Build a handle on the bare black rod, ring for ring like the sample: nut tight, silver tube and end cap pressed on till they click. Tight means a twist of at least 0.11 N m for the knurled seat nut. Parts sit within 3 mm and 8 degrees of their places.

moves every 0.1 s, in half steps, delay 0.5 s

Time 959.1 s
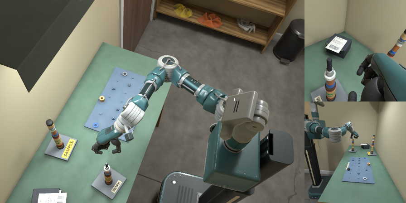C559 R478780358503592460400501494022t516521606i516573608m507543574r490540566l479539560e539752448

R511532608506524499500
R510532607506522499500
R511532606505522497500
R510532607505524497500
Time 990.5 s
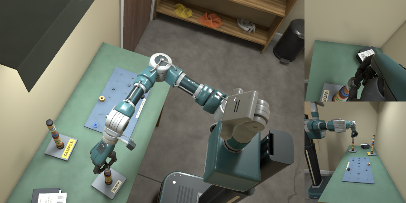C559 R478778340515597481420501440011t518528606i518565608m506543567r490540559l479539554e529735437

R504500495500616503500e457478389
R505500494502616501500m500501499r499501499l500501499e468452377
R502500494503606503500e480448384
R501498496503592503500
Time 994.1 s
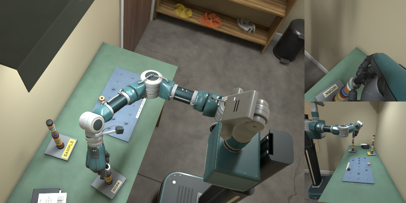C559 R478779340524597501502500400016t517525607i517569607m506543574r490540566l479539559e520747419

R502500504502602501500m500500497r500500497
R503500503500602503500m500500497r500500497l501501498e542472584
R503500503500596503500i501496499r500501498
R503502500499590502500e528452547
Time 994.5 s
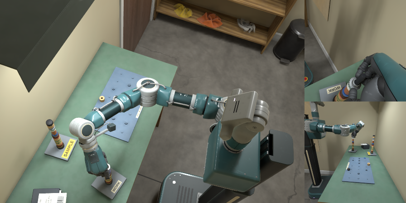C559 R478779340524597506523500403013t517526606i518565607m506543574r490540566l479539559e517747413

R503502500499586502500t501502499r500501499
R506502499500584503500t501503499i500495498m500500499l500500499e506484508
R504502498502586501500i501494498m500501498r500501498
R504502498500592500500t501505499i501493498l500500498
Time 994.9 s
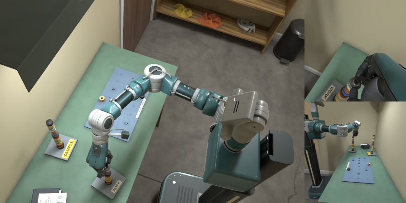C559 R478778340522597491458501409011t517528606i517566607m506543570r490540562l478540556e525744431

R505500497502598501500t500505498i501492498m500501498r500501498
R505502497502606501500t501506497m500500498r500500498l500501498
R505502497502612501500t500507497i501491497m500500498r500501498
R505500494503616503500e456472388
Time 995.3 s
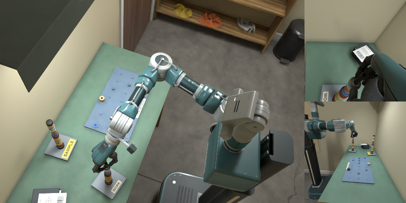C559 R478779340512597480413501451011t517528606i518566607m506543568r490541561l479540555e529736437

R505500494503616503500e469428375
R502500494503606503500t501508496m500501498r500500498l500500499e484420385
R501500496502590501500
R501500496503558500500
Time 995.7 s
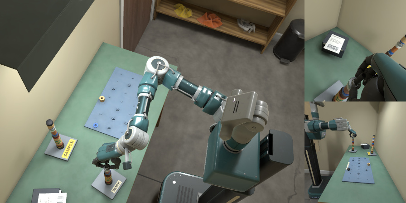C559 R478779340494597476404501529012t518528606i517565608m506544565r490542558l478541553e521733423

R501500498501524498500
R501500498
hold
Rt501507497i501492496
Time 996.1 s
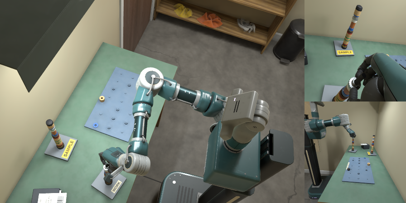C559 R478779340478597489453500588012t517528607i517565608m506545563r490543557l478541552e516722400

Rt501503499i501497499
R500500497500498500500t500499500i500501500
R500500497500490500500e503486505
R498500499500482500500t500498500i500502500e507476511
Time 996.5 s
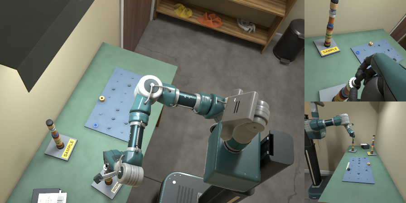C559 R478779340477597493469500595012t517528607i517565608m506545563r490543556l478541551e516723397

R500500500500462500500t500497500i500503500e513466529
R502500501500438500500t499497500i499504500m500499503r500499502l500500501
R503500503501414498500t500498500m500499506r500497503l500499504
R500500503500396497500r500498506l500499503
R499500502498388499500m500500506r500499504l501498505
R500500500498386499500m500500505r500500503l501500503
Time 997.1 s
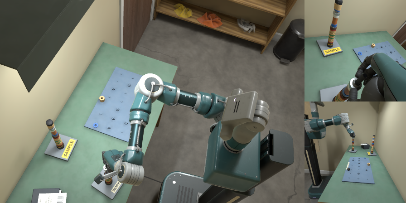C559 R478779340478597491463500593014t517527607i517566608m506545563r490543556l478541551e516720398

R501500498498394499500m500499505r500500502l500500503e538528592
R500498497498404499500r500500502l500500502
R500498497498412499500r500500502
R500500497497418500500r500500502
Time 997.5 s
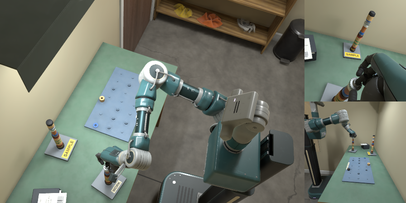C559 R478779340487597481418500558018t517524607i517570608m506544568r490540559l478541554e521718414

R498500496497422500500r500500502l501500501
R498500496498422499500
R498498493498418499500e480588483
R499500494500416500500e473608464
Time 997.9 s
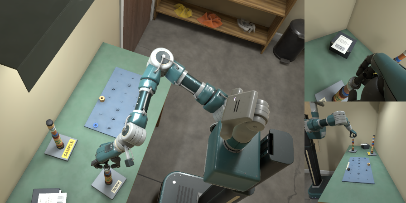C559 R478779340504597477401501485018t517524607i517570608m506543574r490540563l478540558e528723432

R500504497500408500500
R503502497501396498500i500499500l500499500
R502498494498396499500t501505500i501495500
R504498493498408499500
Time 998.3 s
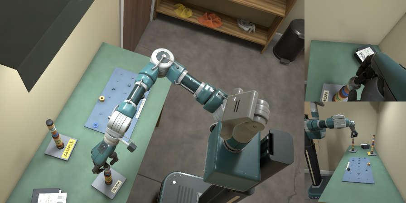C559 R478779340517597483425501433018t517524607i517570608m506543574r490540565l479540559e529730436

R503498497500438500500i501495500
Rt500498500i500499500
R502500501502502501500t499501498i500497498m500500499r500500499
R502500501502518501500t500504498i501494497m500500497r500500497l500500498
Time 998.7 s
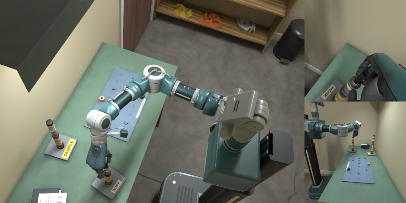C559 R478779340524597497482501402018t517524607i517570608m506543574r490540566l479539559e522746425

R502500501502526501500t500507497i501492496l501500497e507496526
R502500501502528501500m500500497r500500497
R502500501500528500500t501508497i502490496m500500497r500500497l501501497
R502500501500528500500m500500497r500500497
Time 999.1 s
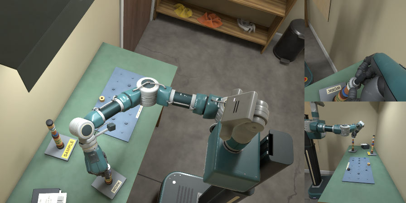C559 R478779340524597506528499404012t518527607i518566608m506543574r490540566l479539559e517747412

R502500501502550501500m500500497r500500497l500500498
R502502501502582501500m500500497r500500497l500500498e534490575
R503502503500598503500m500500497l500500498e540464583
R503500503499594502500
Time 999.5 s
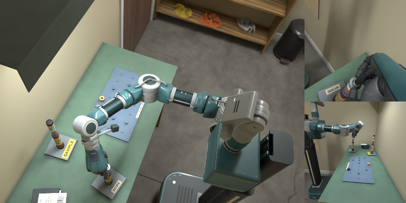C559 R479779340524597504513500401011t517528606i517565608m506543571r490540563l479539557e519746416

R504500501499586502500i501490496m500501497r499501499l500501498
R504500501500584500500
R506500499502584501500e508478512
R506500499502584501500m500501499r500501499l500501499
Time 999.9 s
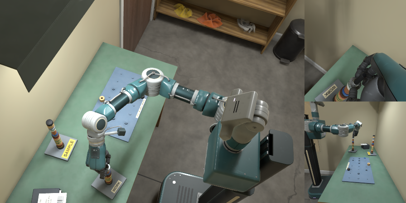C559 R478779340524597495476501403011t518528606i518565608m506543567r491540559l479539554e523746427

R506500499500588503500
R506500499500594503500
R505500497502602501500r500502499l500501500
R504500495502610501500e455482408
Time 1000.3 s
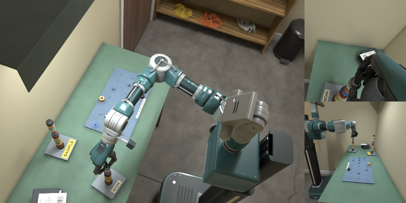C559 R478779340516597482423501437012t518528606i518566608m506544564r490540557l479540552e529736437

R504498495502616501500
R505498494502616501500e464458378
R504498495502610501500e478438383
R502498494503598503500
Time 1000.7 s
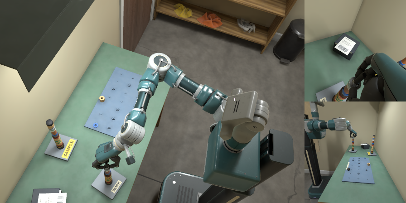C559 R478779340502597476400500495012t518528606i518565608m506545563r490541557l478541551e527733433

R503498497503570503500
R503498497502534501500
R501498498
hold
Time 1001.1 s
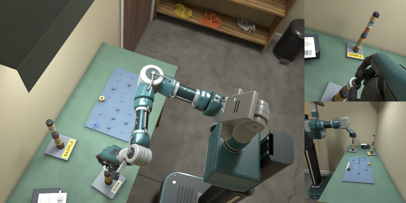C559 R478779340485597482427501568012t518528606i518565608m506545563r490543556l478542551e518728412

hold
hold
hold
hold
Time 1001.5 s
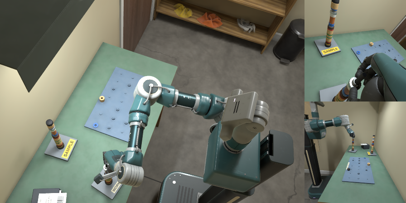C559 R478779340477597493469500595012t517528606i518565609m506545563r490543556l478542551e515725398

hold
R501498498500498500500t500504499i501495498
R500498500500494500500t501500500i500499500
R498498499500490500500t500499500i500501500e504484508
R498500499501480498500t500498500i500502500e508468512
R500500500501456498500t500497500i500503500e513464534
R502500501500432500500t499496500i499505500m500499502r500499502l500499501
R502498504498410499500m500499506r500498504l501498503
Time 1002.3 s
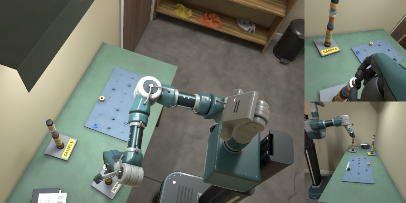C559 R478779340477597493468500595012t517528607i518565609m506545563r490543556l478542551e515725398

R500500503500396497500i500502499m500498507r500499503l501498506
R502500501500388497500i500500499m500499507r500499506l500499504
R501500498498386499500m500500506
R500500497497394500500r500499505l500500502
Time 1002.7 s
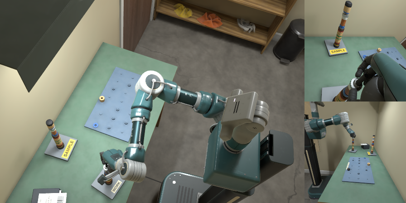C559 R478779339480597488447499585016t517525607i518568609m506545563r490543556l478542551e517720401

R500500497497404500500r500500502e531526563
R500500497498412499500r500500502
R498498496498416499500l500500502
R497500497497420500500
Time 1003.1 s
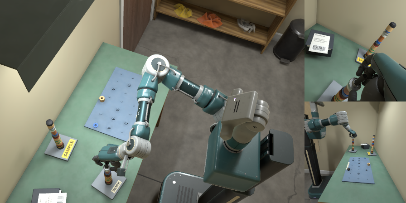C559 R478779340495597478404501526018t517523607i517570608m506543571r490541562l478540556e523721421

R498500496497420500500
R500500497500418500500l501499501e480576481
R501500496500416500500
R501502496501406498500
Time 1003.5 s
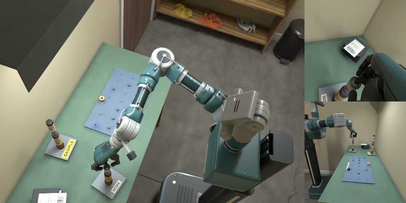C559 R479779340511597479409501459019t517523607i517570608m506544574r490540565l478540558e529726435

R502500494501394498500
R504498493498398499500
R502498494498414499500
R503498497500446500500
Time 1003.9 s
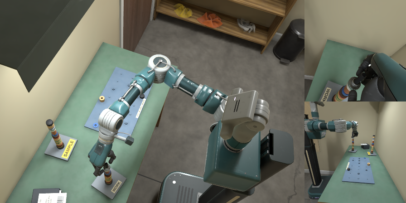C559 R478779340520597488446501416019t517523607i517570608m506544574r490540566l479539560e527737435

hold
hold
hold
hold
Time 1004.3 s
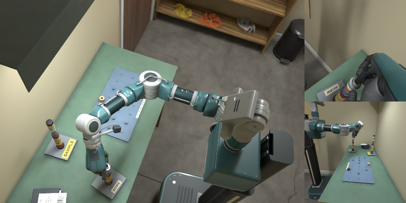C559 R478779340524597503513500401019t517523607i517570608m506544574r490540566l479539560e519745419

hold
hold
R503502497
hold
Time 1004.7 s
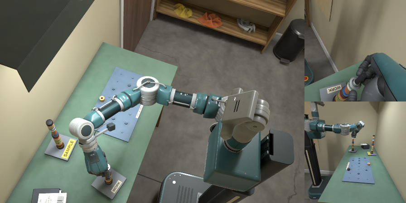C559 R478779340523597507529500404019t517523607i517570608m506544574r490540566l479539560e517745411

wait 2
R501498498t501505500i501495500
R503498500500506500500
R503498500502538501500i501495500e511496540
R502500501502572501500t500502500i500495500
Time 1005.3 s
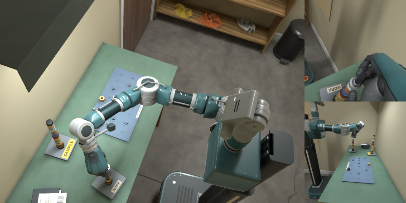C559 R478779340523597507529500404019t517523607i517570608m506544574r490540566l479539560e517745411

R503498503499590502500t500499499i500498499e537490593
R503500503499594502500t500501499i500496498m500500499r500500499l500500498
R503500503499592502500t501503498i501494497m500500497r500500497
R502500501499592502500t500505499l500500497
R502500501499588502500i501493498m500500497r500500497
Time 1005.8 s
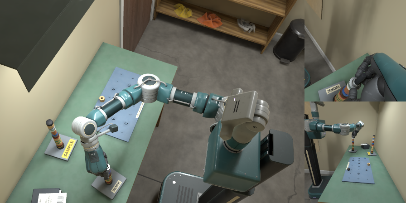C559 R478779340524597504512501401012t517527607i518566608m506544574r490540566l479539560e518744415

R503500500499584502500t500505498i501492497m500500497r500500497l501501498
R503500500502584501500t500506498m500500497l501501498
R503500500502586501500i502491496m500500497r500501498l500501498e495470488
R504500498502588501500t501507497i502490496
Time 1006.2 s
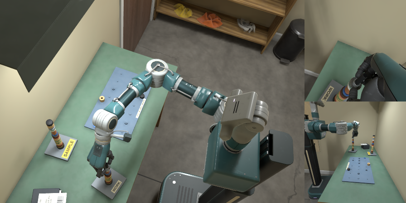C559 R479779340521597488449501414012t518528606i517565608m506544572r490540564l479539558e526741432

R504500498500590503500i502490495m500500498r499501498l500501498
R504498498500594503500t501508497i502489495e467478433
R503498497502596501500
R503498497502596501500t500510496i501488494m500501498r500501498l500500499
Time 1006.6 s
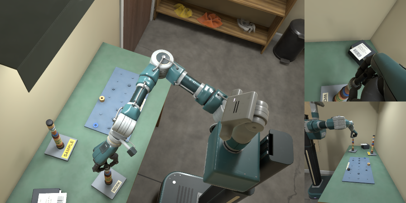C559 R478779340510597479409501460012t517528606i517565608m506544568r490540561l479540555e529731437

R503498497502594501500e466492404
R503498497502594501500t501511495i502487494r500501498l500501499e473488402
R501498496502596501500e481476398
R501498496502578501500
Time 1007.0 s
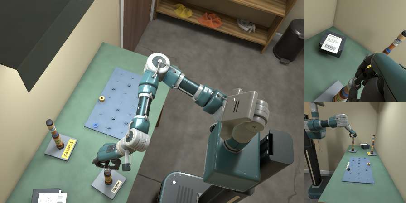C559 R478779340495597476403500524012t518528607i518565608m506544566r490541559l479541553e525727428

R501498496503542500500
Ri502487493m500500499r500501499l500500499
hold
hold
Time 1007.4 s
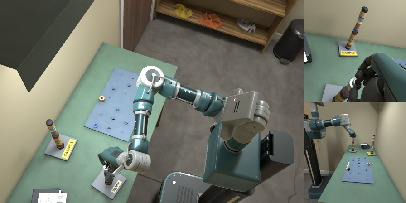C559 R478779340481597485439501579012t517528607i518565608m506545564r490542557l478541552e518724410

R501500498502498501500t502507497i501492496e501492498
R503500500502496501500t500501500i500499500l500500501e504482501
R501502498500490500500t500499500i500501500m500500501e506478505
R500502500500480500500t500498500i500502500e507480514
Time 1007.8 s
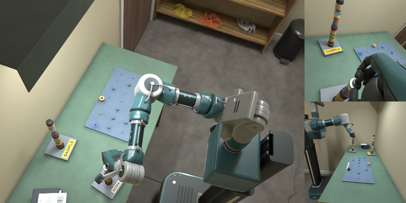C559 R478779340478597491463500593012t516528607i518565609m506545564r490543556l478542551e516723399

R500502500501458498500t500497500i500503500r500499500
R500500500501434498500t500496500i500503500
R502498501498410499500t499496500i499504500r500499501
R502498501498396499500t500499500i499503499m500499505r500499502l500500501
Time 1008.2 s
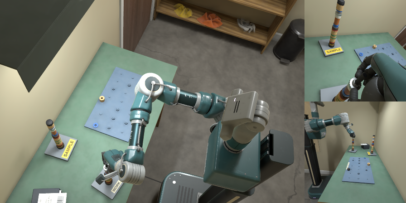C559 R478779340477597491461499592012t516528607i518565609m506545563r490543556l478542551e516721399

R502500501498390499500t501500500i499501499m500500506r500498506l501498504
R500500500498390499500m500500506r500499504l501499503
R500500500498398499500m500499505r500499503l502497504e537526583
R498498499500406500500m500499504r500500502l501498503
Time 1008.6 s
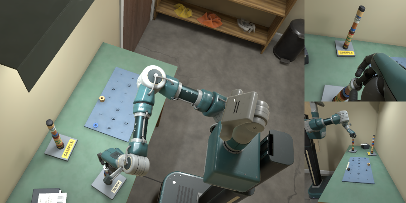C559 R478779339483597484431499572017t516524607i518569609m506545564r490542556l477542552e518718406

R498498496499412502500l501499503
R498500496497418500500r500500502l500500502
R500500497498422499500r500500502
R499500494498422499500r500500502l500500501e488566495
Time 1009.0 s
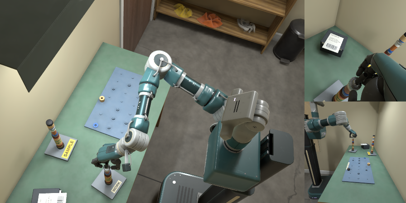C559 R478779340500597477400501503019t516523607i517570608m506544571r490541561l478540555e525722427

R499498494498418499500r500500502
R501500496500412497500
R501500496500404500500
R502502494500396500500
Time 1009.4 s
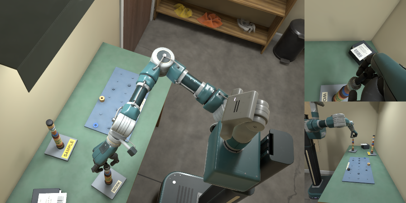C559 R478779340513597481417501444018t516523607i517570608m506543574r490540564l479539559e530727436

R501500496500402500500
R502498494501418498500
R503498497501452498500
R503498500500482500500
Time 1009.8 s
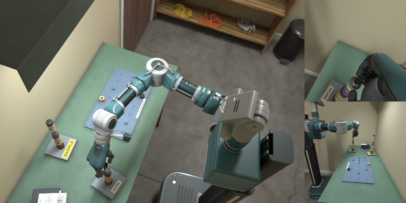C559 R478779340523597492464501407018t516523607i517570608m506543574r490540566l479539559e526739432

hold
R503500500
hold
hold
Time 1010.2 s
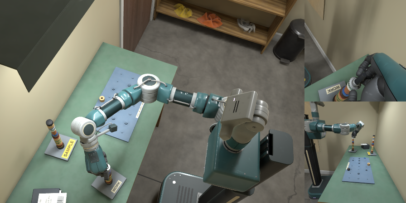C559 R478779340524597507526500403018t516523607i517570608m506543574r490540566l479539559e518744414

Rt501505500i501495500
hold
Ri501495500
Ri500499500
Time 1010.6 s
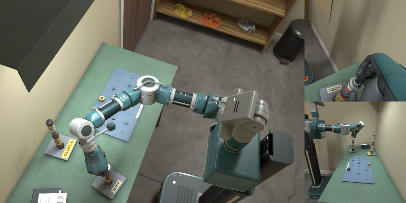C559 R478779340523597507529500404018t516523607i517570608m506543574r490540566l479539559e517744412

Rt500499499i500498499
Rt500504498i501493497m500500498r500500498l500501498
Rt501509496i502489495m500500497r500500497l501500497
Rt501510496i502488494m500500497l501500497
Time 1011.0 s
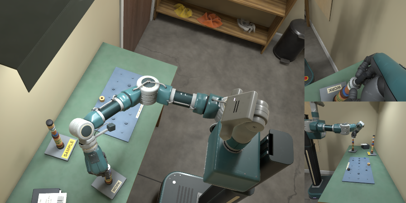C559 R478779340523597507529500404012t517527607i518566608m506543574r490540566l479539559e517744412

R503500500502510501500t501512495i502487494m500500497r500500497l501501497
R502500501502528501500t500508497i501490496m500500497r500500497l501500498e510498532
R502500501500544500500t500505498i501493497m500500497l500500498
R502500501500550500500m500500497r500500497l500500498
R502500501500550500500t501507497i501491496m500500497l500500498
R502500501499550502500t502508497i502490496m500500497r500501497l500501498e520492548
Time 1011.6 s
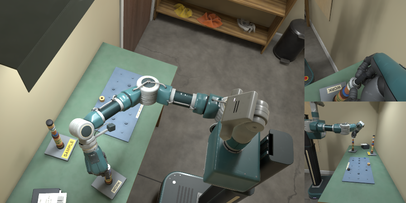C559 R478779340523597507529500404012t517528606i518565608m506544571r490540563l479539556e517744412

R503500500499540502500t502509496i502488495m500500497
Rt502510496m500501498l500501499
R501500498500506500500t502511495i502486493r499501499l500501499
Rm500501499
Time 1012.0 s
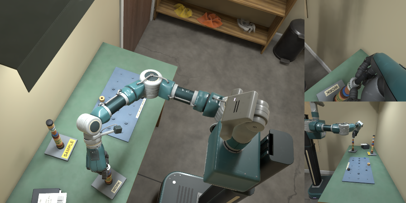C559 R479779340525597500499501400011t516528606i517565608m506544567r490540559l479540554e520744420

Rl500501499
R501500498500512500500r500501499
R501500498502534501500
R503500500502552501500
